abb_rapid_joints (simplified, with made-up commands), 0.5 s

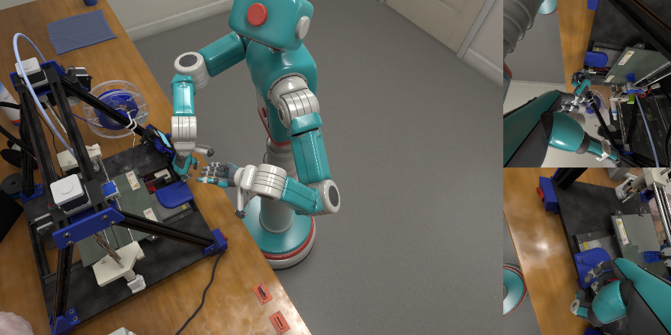R joints 90 -9 -88 70 -105 81 -133, 325 120 110, -36 -22 -91, 76 50 -42, 6, tips 11 20 72, 12 42 73, 4 29 49, -7 27 43, -14 25 39. L joints 3 54 46 123 -74 83 19, 314 256 273, 93 -37 7, 18 60 78, 63, tips 10 8 81, 14 -69 82, 3 -70 83, -8 -70 80, -19 -69 68. Torso joints 321. Camera 339 696 921, -17 -55 -82, -95 31 -1
T_ROB_R: MoveAbsJ [89.9,-8.7,-88.3,70.3,-104.8,81.5,-133.3], v10, fine, tool0;
T_ROB_R: g_MoveTo 5.6;
T_ROB_R: Set_thumb [10.9,19.5,72.2];
T_ROB_R: Set_index [11.6,41.6,72.6];
T_ROB_R: Set_middle [4.3,28.6,49.4];
T_ROB_R: Set_ring [-6.8,26.6,43.5];
T_ROB_R: Set_little [-13.7,25.5,39.4];
T_ROB_L: MoveAbsJ [3.0,53.6,46.2,122.7,-73.9,83.1,19.4], v10, fine, tool0;
T_ROB_L: g_MoveTo 63.4;
T_ROB_L: Set_thumb [9.9,7.6,81.3];
T_ROB_L: Set_index [13.9,-69.4,82.1];
T_ROB_L: Set_middle [2.6,-69.7,82.7];
T_ROB_L: Set_ring [-8.3,-70.2,80.2];
T_ROB_L: Set_little [-18.6,-68.7,67.6];
Set_torso [321.3];

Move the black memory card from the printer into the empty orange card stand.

T_ROB_R: MoveAbsJ [96.4,-16.5,-97.8,58.6,-113.5,98.6,-146.0], v150, fine, tool0;
T_ROB_R: Set_thumb [11.0,19.4,72.2];
T_ROB_R: Set_index [11.3,41.4,73.1];
T_ROB_R: Set_middle [4.0,28.6,49.7];
T_ROB_R: Set_ring [-6.8,26.7,43.4];
T_ROB_R: Set_little [-14.2,25.5,39.4];
T_ROB_L: MoveAbsJ [-3.0,45.1,42.7,120.1,-62.4,80.8,40.1], v150, fine, tool0;
Set_torso [320.0];
